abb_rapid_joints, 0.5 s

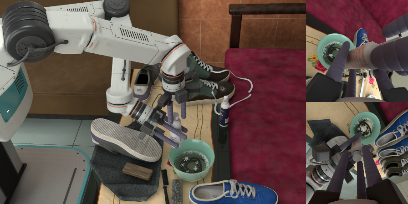R joints 135 -9 26 78 5 -69 136, 651 10 266, 0 -1 -100, 100 8 0, 40. L joints 86 33 72 115 -9 77 134, 671 -5 181, 84 -22 -49, 29 -59 76, 53. Torso joints 444. Camera 736 -828 1090, -13 73 -67, 99 11 -7
T_ROB_R: MoveAbsJ [135.2,-9.4,25.5,77.8,4.9,-68.8,136.2], vmax, fine, tool0;
T_ROB_R: g_MoveTo 39.6;
T_ROB_L: MoveAbsJ [85.9,32.8,72.3,115.2,-8.5,76.8,134.0], vmax, fine, tool0;
T_ROB_L: g_MoveTo 53.5;
Set_torso [444.5];

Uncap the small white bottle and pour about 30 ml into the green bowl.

T_ROB_R: g_MoveTo 13.6;
T_ROB_L: g_MoveTo 45.0;
